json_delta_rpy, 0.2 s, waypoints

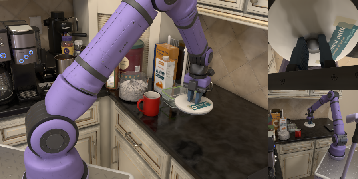R 724 -433 148, 0 -1 -100, -35 -94 1, 22. Camera -297 -426 641, 88 22 -42, 26 -97 4

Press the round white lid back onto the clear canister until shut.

{"arm": {"position": {"x": 15.3, "y": 35.9, "z": 39.4}, "rotation": {"roll": 0.1, "pitch": 0.1, "yaw": 0.0}, "grip": 0.00}}
